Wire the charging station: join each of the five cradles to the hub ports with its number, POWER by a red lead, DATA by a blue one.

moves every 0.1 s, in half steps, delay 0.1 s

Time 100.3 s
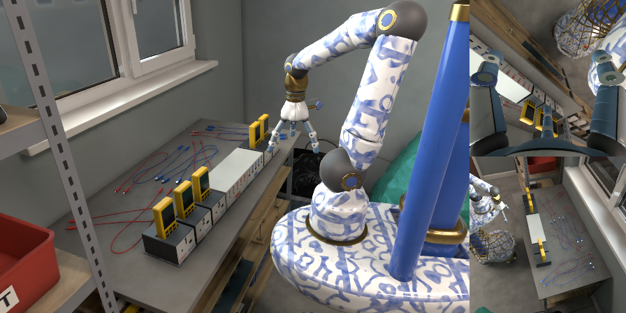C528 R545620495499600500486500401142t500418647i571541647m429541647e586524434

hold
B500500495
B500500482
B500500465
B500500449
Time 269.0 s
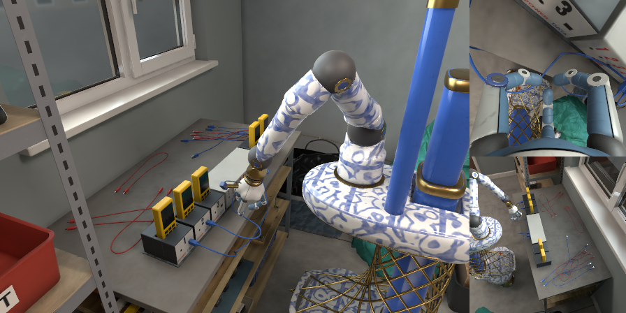C528 R503673481480594528544483588021t500482633i516509633m484509632e556549439

hold
R495510510
R489522518
R485532523
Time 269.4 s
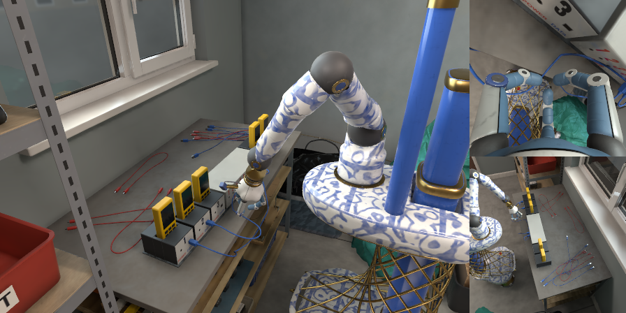C528 R502676484480594528544483588021t500482633i516509633m484509632e553550441

R484536521499502498500
R490532516
R495526507
R500520503
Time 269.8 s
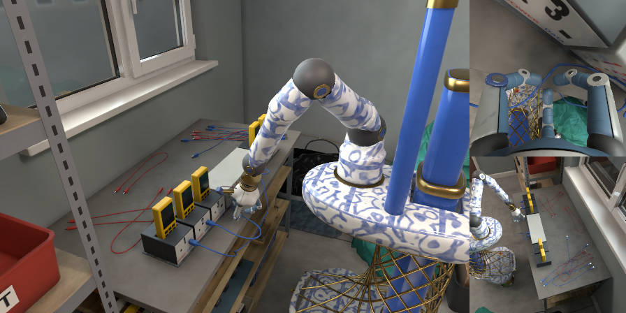C528 R500683487481594528545483588021t500482633i516509633m484509632e545554445

R498514501
R500510500
R500506500
hold
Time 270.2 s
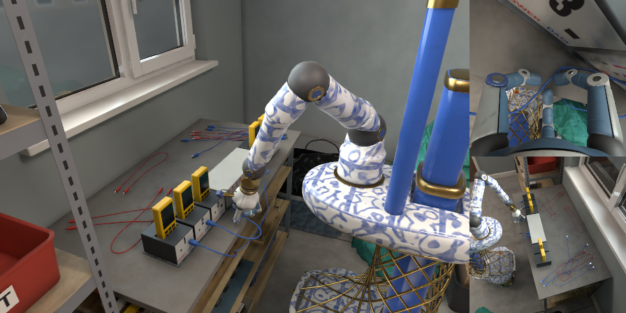C528 R499685487481594528545483588020t500482632i516509633m485509632e543555446

hold
R501504502t500505501i495497500m504497501
hold
R500504500
Rt500504500i495497499m504497500
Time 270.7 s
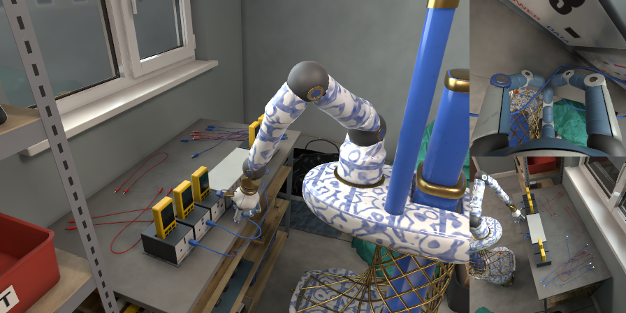C528 R499685487481594528545483588010t500487632i511507633m489507632e543555446

Rt500503501i495497500m504497501
Rt500504501
Rt500504501i495497500m504497501
Rt500504500i494497499m504497500
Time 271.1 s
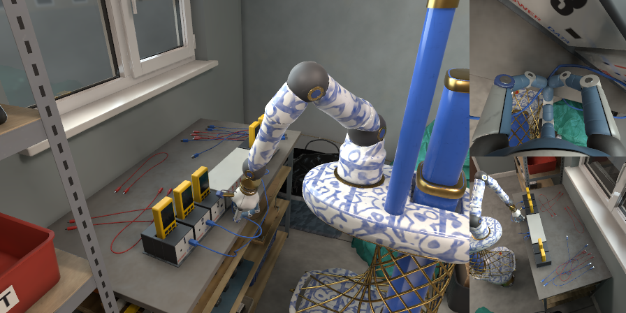C528 R499685487481594528545483588003t500491633i508505634m492505633e543555446

Rt500505500i494496498m505497500
Rt500501499i496498497m502498499
Rt500509494i486492488m511493491
Rt500516487i478487477m520487480
Rt500520482i473484468m525485472
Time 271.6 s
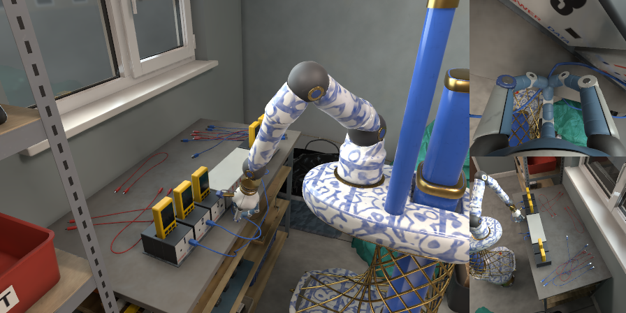C528 R499685487481594528545483588000t500493633i507504635m494504633e543556446

Rt500520483i473484469m525485473
hold
R500504500t500519484m524485474
hold
R501506502
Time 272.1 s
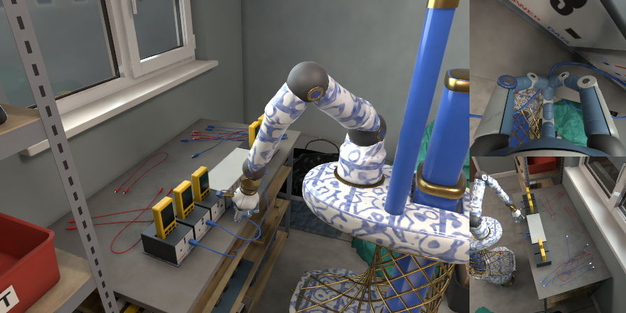C528 R499686487481594528545483588000t500494632i507505635m494504632e543556446

hold
hold
Rm524485475
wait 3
R500498500
R500490500
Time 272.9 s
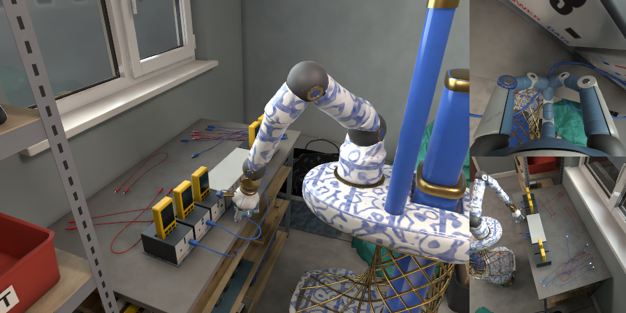C528 R499686487481594528545483588000t500494632i506505635m494504632e543555446

R500482500t500517485i475485472m522486477
R502476499t500514489i479487478m518488483
R500468500t500511492i483489484m514491489
R501462502t500509493i485490486m513492490
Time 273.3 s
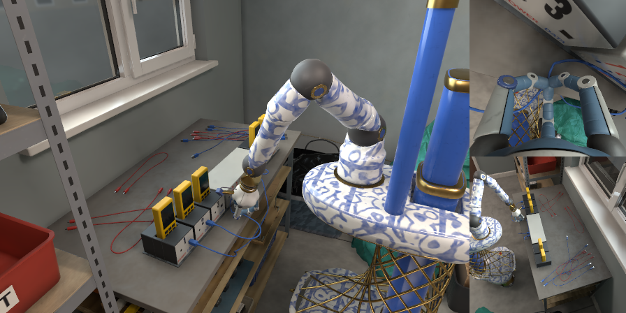C528 R499681487481594528545483588000t500493633i506505635m494504632e546553445

R500458500
R500460500
R500474500t500510492
hold
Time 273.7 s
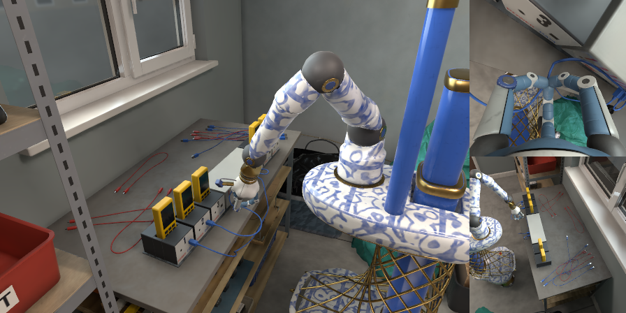C528 R500673487481594528545483588000t500493633i506505636m494504633e552548443

hold
hold
hold
Re496492514
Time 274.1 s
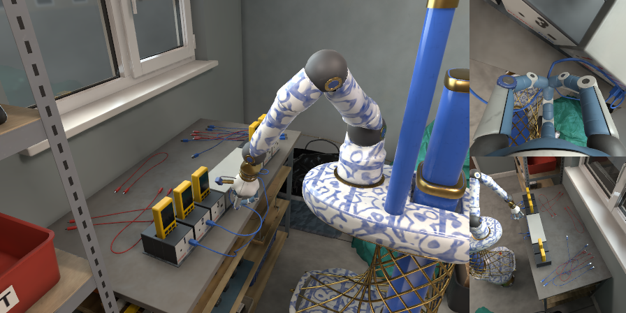C528 R500673487481594528545483588000t500493633i506505636m494504633e552549443

Re494486526
Re494486529
Re494488526
Re494488526
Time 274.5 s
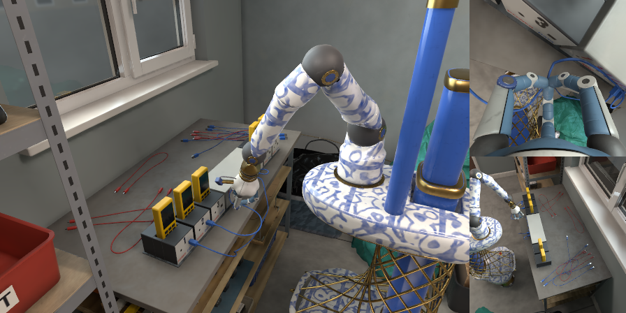C528 R500673487481594528545483588000t500493633i506505636m494504633e551546448

Re495490525
R506484498501504502500
R513458494505512503500e539478485
R525434492508520503500e565472471
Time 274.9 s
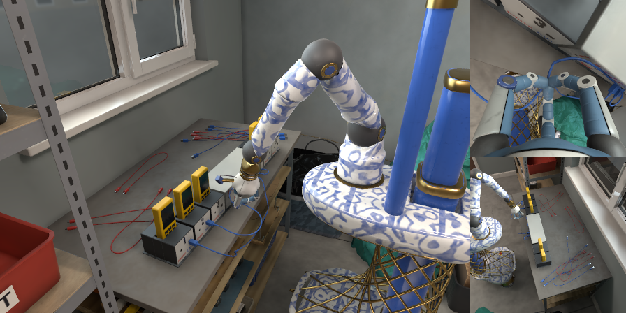C528 R501668486481593530549482585000t500493633i506505636m494504633e554542450

R529416491511526504500t500511491i484490484m514491488e582470464
R532406488511530504500t500513489i481488481m516490485e592472466
R534402487511530504500t500515488i479487478m518489483e590474476
R538404486511530504500t500517486i477486475m520487480e585476485
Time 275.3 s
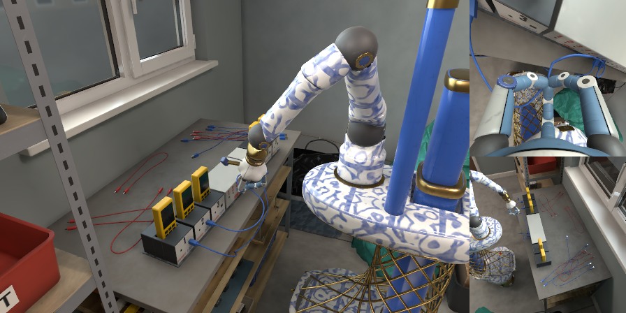C528 R508649484485591540566479572000t500493633i506504635m494504632e573535444

R541406483511532504500t500518484i476485472m522486477e578478496
R551440477500530500500t500520483i474484469m524485474e560476517
R566490470485528497500e536470548
R569534467475522495500e518478542
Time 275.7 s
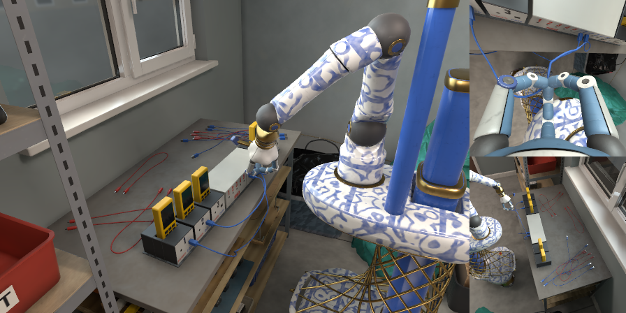C528 R520637479494591540580481557000t500493633i506504635m494504633e587529450

R566560470469514495500e503492519
R551578477472510495500
R534590487479506497500
R517592496486504499500
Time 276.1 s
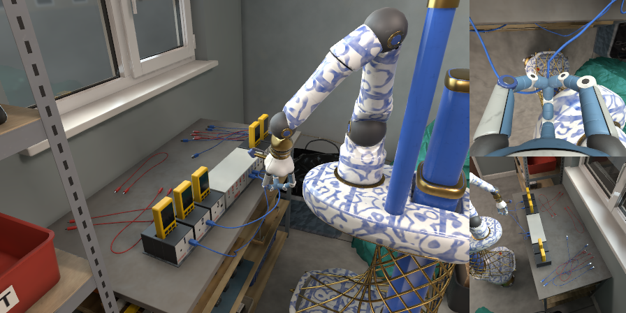C528 R531654474499597523584489553000t500493633i506504635m494504633e582530450

R508584501490502498500
R505568503493500498500
R503552503494500500500
R501530502496500501500
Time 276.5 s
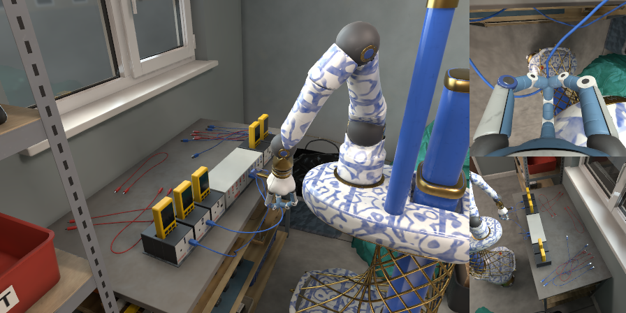C528 R532669474500598518584490553000t500493633i506504635m494504633e567536448

R500512500
Rt500518484i475485472m523486476
Rt500515488i479487479m519488483
Rt500511492i484490485m514491488
Rt500510492i485491486m513491489
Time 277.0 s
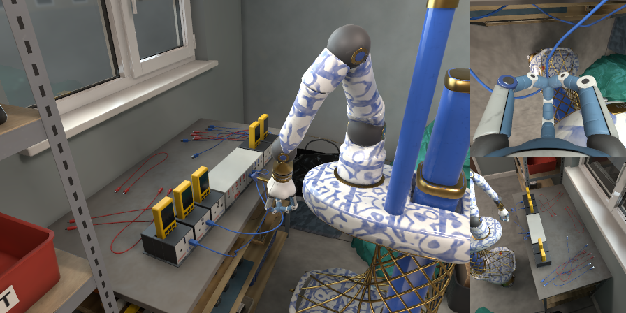C528 R532671474499598517585491553000t500493634i506504635m494504633e565536448

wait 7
R501500523506508500500
R502504548511518498500
R502506567516526497500
R501508578517530498500
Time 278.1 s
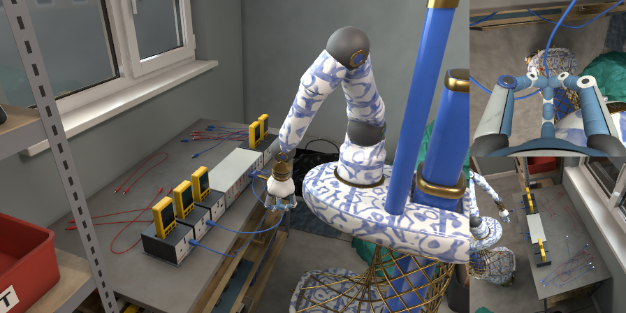C528 R533671481502597522589488544000t500493634i506504635m494504633e563539446

R501506575517528498500t500512491i484490485m515491488
R502506567517526498500t500514489i481489481m517489484
R502504551514520498500t500516487i479487478m519488481
R501504538510514499500t500512491i483490484m515490487
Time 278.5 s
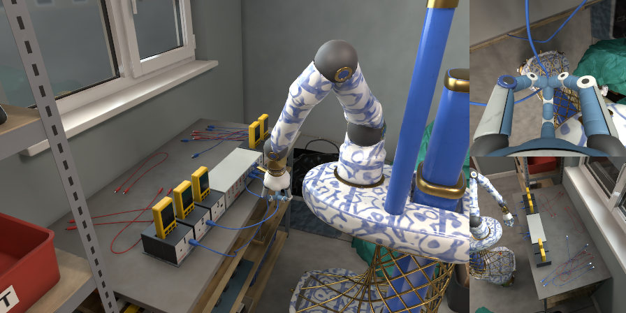C528 R533673497509594533596482523000t500493634i506504635m494504633e556546443

R500502521506508500500t500511492i485491486m513491489
R501500507503502500500
hold
hold
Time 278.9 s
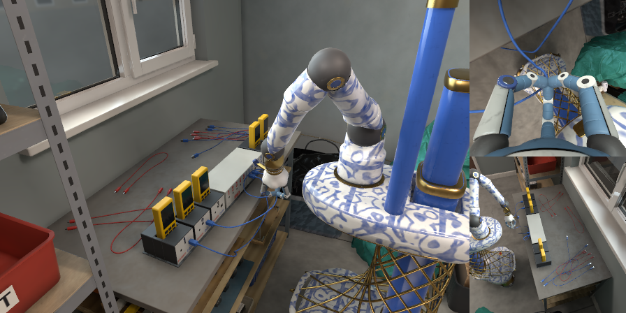C528 R534673501511593536597481518000t500493634i506504635m494504633e554548442

B499500500
B490500500
B476500500
B465500500
